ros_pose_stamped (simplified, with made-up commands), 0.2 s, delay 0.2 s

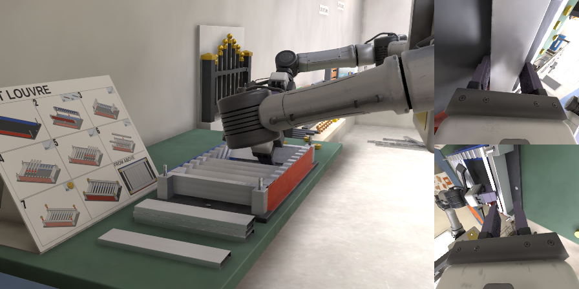R 463 -457 148, 8 70 -71, -8 -70 -71, 27. L 434 -265 47, -8 -70 -71, -8 -70 71, 55. Base. Camera 199 1008 365, 29 -93 -23, -95 -30 2
right_pose: {position: {x: 0.4629, y: -0.4569, z: 0.1484}, orientation: {x: -0.923, y: 0.052, z: -0.021, w: 0.381}}
right_gripper: {position: 0.0265}
left_pose: {position: {x: 0.4336, y: -0.2650, z: 0.0466}, orientation: {x: 0.923, y: -0.051, z: -0.022, w: 0.381}}
left_gripper: {position: 0.0546}
base: {forward: 0.0000, left: 0.0000, turn_left: 0.000}

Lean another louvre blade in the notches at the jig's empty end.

right_pose: {position: {x: 0.4627, y: -0.4568, z: 0.1483}, orientation: {x: -0.923, y: 0.052, z: -0.021, w: 0.381}}
left_pose: {position: {x: 0.4352, y: -0.2509, z: 0.0686}, orientation: {x: 0.923, y: -0.050, z: -0.020, w: 0.380}}
left_gripper: {position: 0.0656}
